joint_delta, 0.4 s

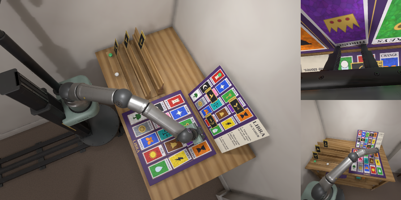R joints 38 65 -25 46 63 53 -72, 669 -524 828, 64 -3 -76, 5 100 0, 42. Torso joints 391. Camera 301 -595 1860, 16 35 -92, 91 -41 0

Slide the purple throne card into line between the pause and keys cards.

R500509497485498498515500
